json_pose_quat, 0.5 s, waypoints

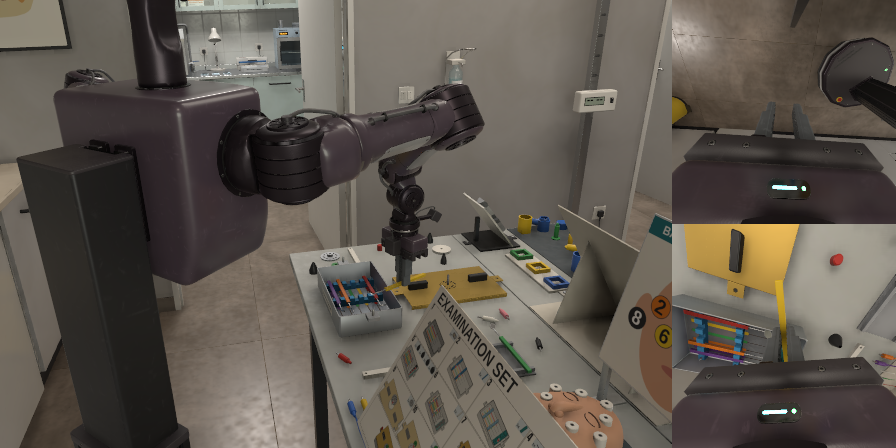R 536 -163 101, 0 0 -100, -36 -93 0, 8. L 458 346 163, 0 1 -100, -70 -71 -1, 24. Base. Camera -484 -684 709, 76 53 -38, 56 -83 -3
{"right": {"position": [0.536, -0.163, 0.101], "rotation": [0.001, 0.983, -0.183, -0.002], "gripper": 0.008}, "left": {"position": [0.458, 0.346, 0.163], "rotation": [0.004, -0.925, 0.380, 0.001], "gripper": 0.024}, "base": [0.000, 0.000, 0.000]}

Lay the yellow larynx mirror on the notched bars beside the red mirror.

{"right": {"position": [0.558, -0.062, 0.101], "rotation": [0.002, 0.967, 0.254, 0.005], "gripper": 0.000}, "left": {"rotation": [-0.001, -0.923, 0.384, 0.004]}, "base": [0.000, 0.000, -0.001]}
